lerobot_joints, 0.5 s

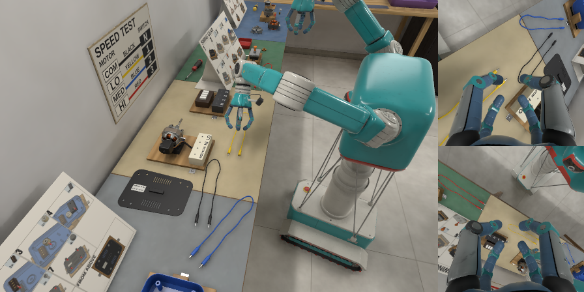R joints 135 32 -73 59 124 -115 -24, 417 -37 384, 0 0 -100, 0 100 0, 41, tips 0 -29 123, 26 0 122, 0 26 122, -26 0 122. L joints 118 53 -112 86 103 -102 -21, 504 332 133, -13 55 -82, -35 75 56, 41, tips 0 28 123, 26 0 123, 0 -26 123, -26 0 123. Torso joints 305. Base. Camera 215 1066 823, 32 -63 -71, -90 -44 -1
{"right_j1.pos": 134.8, "right_j2.pos": 32.3, "right_j3.pos": -72.6, "right_j4.pos": 58.7, "right_j5.pos": 124.4, "right_j6.pos": -115.4, "right_j7.pos": -24.1, "right_grip.pos": 33, "right_thumb_x.pos": 0.0, "right_thumb_y.pos": -28.7, "right_thumb_z.pos": 122.9, "right_index_x.pos": 26.1, "right_index_y.pos": 0.0, "right_index_z.pos": 122.3, "right_middle_x.pos": 0.0, "right_middle_y.pos": 25.9, "right_middle_z.pos": 122.3, "right_ring_x.pos": -26.1, "right_ring_y.pos": 0.0, "right_ring_z.pos": 122.3, "left_j1.pos": 118.4, "left_j2.pos": 53.0, "left_j3.pos": -111.5, "left_j4.pos": 85.9, "left_j5.pos": 103.5, "left_j6.pos": -101.7, "left_j7.pos": -21.1, "left_grip.pos": 33, "left_thumb_x.pos": 0.0, "left_thumb_y.pos": 28.5, "left_thumb_z.pos": 122.9, "left_index_x.pos": 26.1, "left_index_y.pos": 0.0, "left_index_z.pos": 122.5, "left_middle_x.pos": 0.0, "left_middle_y.pos": -26.1, "left_middle_z.pos": 122.5, "left_ring_x.pos": -26.1, "left_ring_y.pos": 0.0, "left_ring_z.pos": 122.5, "t1.pos": 304.6, "forward.pos": 0.0, "left.pos": 0.0, "turn_left.pos": 0.0}

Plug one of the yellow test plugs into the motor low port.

{"right_j1.pos": 134.8, "right_j2.pos": 32.3, "right_j3.pos": -72.6, "right_j4.pos": 58.8, "right_j5.pos": 124.4, "right_j6.pos": -115.3, "right_j7.pos": -24.0, "right_grip.pos": 37, "right_thumb_x.pos": 0.0, "right_thumb_y.pos": -30.3, "right_thumb_z.pos": 123.6, "right_index_x.pos": 30.2, "right_index_y.pos": 0.0, "right_index_z.pos": 123.3, "right_middle_x.pos": 0.0, "right_middle_y.pos": 30.0, "right_middle_z.pos": 123.3, "right_ring_x.pos": -30.2, "right_ring_y.pos": 0.0, "right_ring_z.pos": 123.3, "left_j1.pos": 110.0, "left_j2.pos": 42.3, "left_j3.pos": -111.7, "left_j4.pos": 76.0, "left_j5.pos": 96.8, "left_j6.pos": -105.0, "left_j7.pos": -65.1, "left_grip.pos": 36, "left_thumb_x.pos": 0.0, "left_thumb_y.pos": 29.9, "left_thumb_z.pos": 122.8, "left_index_x.pos": 29.8, "left_index_y.pos": 0.0, "left_index_z.pos": 123.3, "left_middle_x.pos": 0.0, "left_middle_y.pos": -29.8, "left_middle_z.pos": 123.3, "left_ring_x.pos": -29.7, "left_ring_y.pos": 0.0, "left_ring_z.pos": 123.3, "t1.pos": 304.9, "forward.pos": 0.1, "left.pos": 0.0, "turn_left.pos": 0.0}
